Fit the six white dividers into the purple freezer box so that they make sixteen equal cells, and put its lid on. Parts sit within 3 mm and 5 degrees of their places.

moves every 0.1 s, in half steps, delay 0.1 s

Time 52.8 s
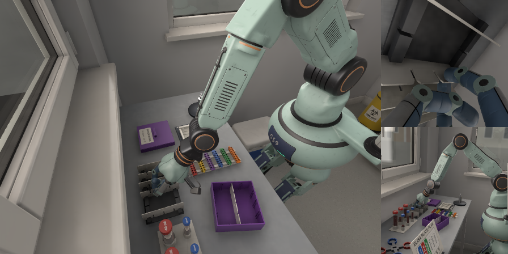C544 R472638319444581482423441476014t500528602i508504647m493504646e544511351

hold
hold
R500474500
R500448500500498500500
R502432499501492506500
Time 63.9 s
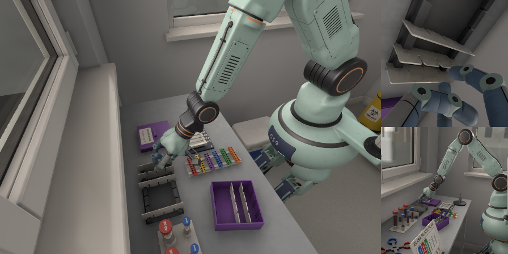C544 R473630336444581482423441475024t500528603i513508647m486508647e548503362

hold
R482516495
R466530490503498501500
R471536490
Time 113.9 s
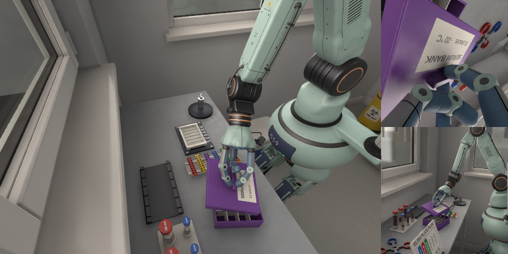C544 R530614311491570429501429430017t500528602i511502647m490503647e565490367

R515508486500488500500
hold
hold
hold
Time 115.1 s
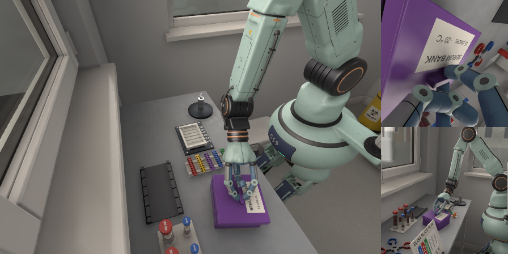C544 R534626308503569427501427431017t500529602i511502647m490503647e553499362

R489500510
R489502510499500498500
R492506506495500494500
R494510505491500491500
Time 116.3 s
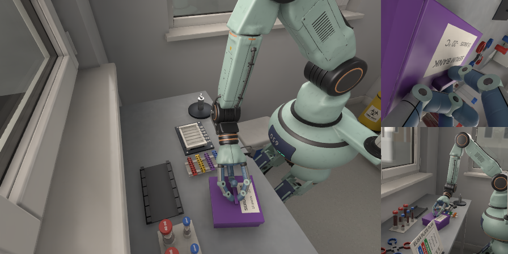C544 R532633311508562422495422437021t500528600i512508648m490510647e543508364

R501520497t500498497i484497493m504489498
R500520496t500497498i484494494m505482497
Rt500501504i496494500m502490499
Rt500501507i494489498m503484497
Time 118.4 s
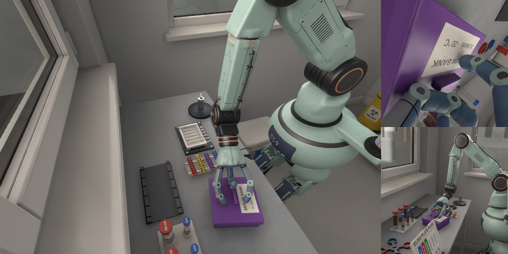C544 R531634310508563423495423437047t500526599i530511650m467517649e542509363

Rt500500496i494498499m517497498
R501502497t500499499i492496498m517491494
R501484497t500498504i491494497m503494497
R500462500
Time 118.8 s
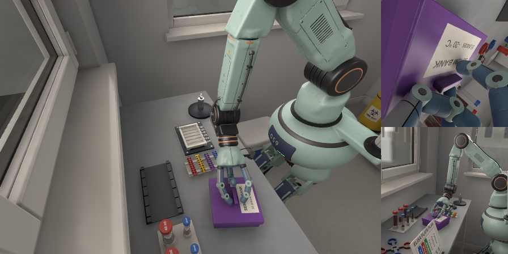C544 R531634311508563423495423437033t500528594i522512649m488516649e542509363

R501438506t500501508i503501501m486501502
R501426515i506504501m490501501
R498424523t500502504i506505500m493501500
R499436530m497501499
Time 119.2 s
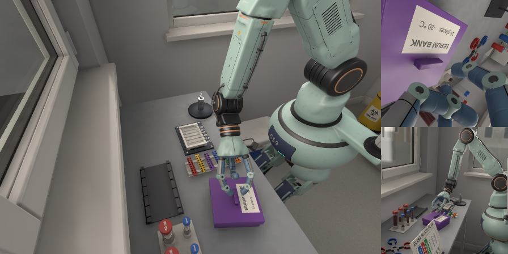C544 R531622312508563423495423437032t500527602i519509648m480513648e551499367

R500452527i502502499
R498468519m499500499
R498484510i501501499
hold
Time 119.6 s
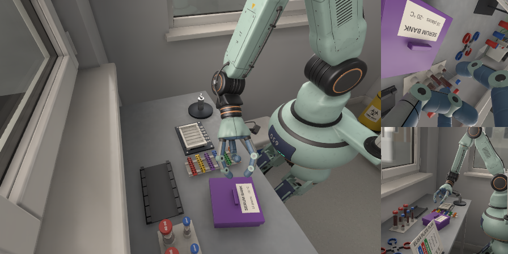C544 R531611318508563423495423437038t500529603i522512647m478513647e561492371

hold
hold
hold
R500482500t500477519i507504488m493504488
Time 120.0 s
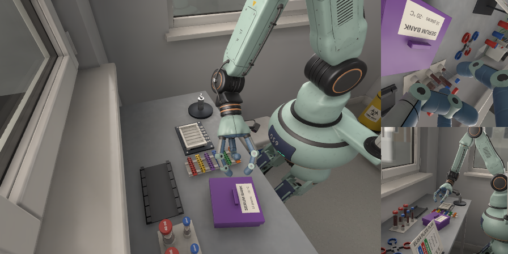C544 R531610318508563422495423437038t500529603i523513646m477513647e561491372

R500466500t500451537i517510500m483510500
R500464500t500422539i527516502m473516502
R500472500t500430525i533519506m467519506
R499486498t500439509i533520502m466519502
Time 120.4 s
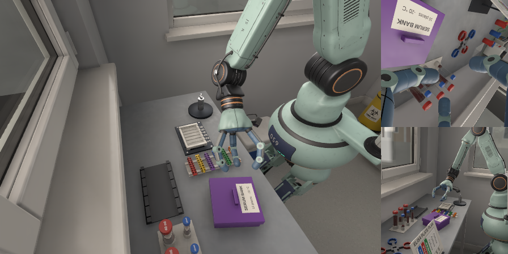C544 R531604318508563423495423437070t500469644i542524646m458524646e566488373

Rt500463501i524514500
R500500500t500480499m487507499
Rt500491498
hold
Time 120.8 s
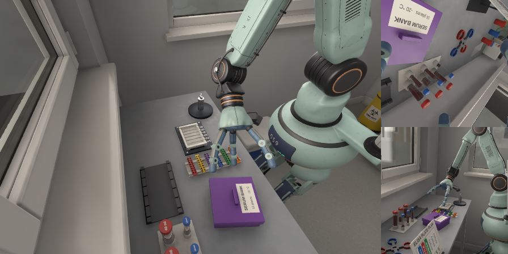C544 R531603318508563422495423437142t500422648i571541647m430540647e568487373

hold
hold
hold
hold
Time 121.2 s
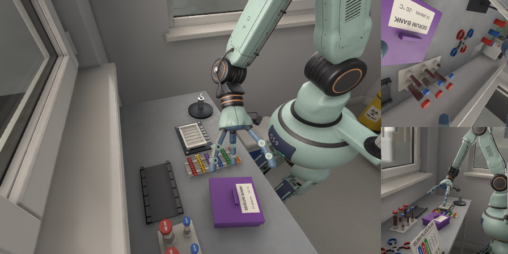C544 R531603318508563422495423437142t500418646i571541647m429541647e568487373

hold
hold
hold
hold
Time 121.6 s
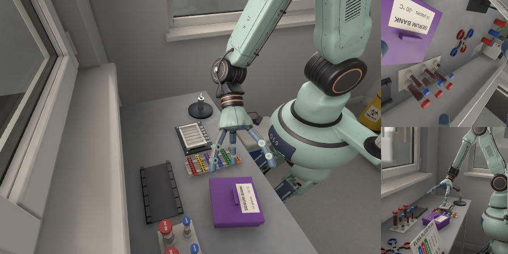C544 R531603318508563422495423437142t500418646i571541647m429541647e568487373

hold
hold
hold
hold
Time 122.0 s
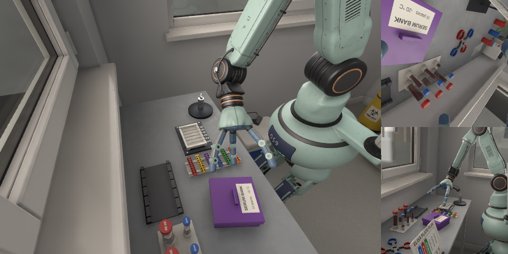C544 R531603318508563422495423437142t500418646i571541647m429541647e568487373

done
